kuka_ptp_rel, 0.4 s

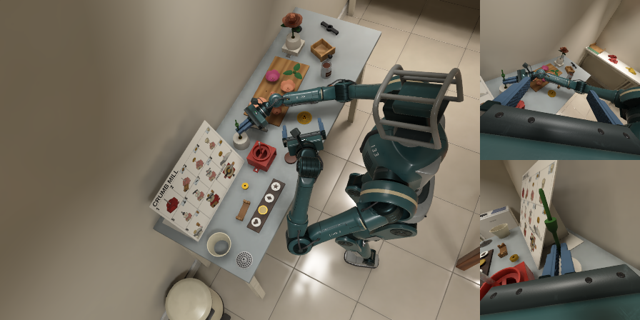R joints 48 20 -42 62 -81 32 -60, 687 -58 111, 61 75 -25, 77 -63 1, 6. L joints 67 33 -21 127 -90 80 21, 374 45 439, 32 -87 -37, -92 -38 12, 110. Torso joints 424. Base. Camera 196 732 1635, 26 -38 -89, -94 -30 -15

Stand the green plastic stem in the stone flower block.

R: PTP_REL {A1 -1.73, A2 -1.79, A3 1.70, A4 -3.08, A5 2.32, A6 0.32, A7 -5.89}
R: GRIP(0.0)
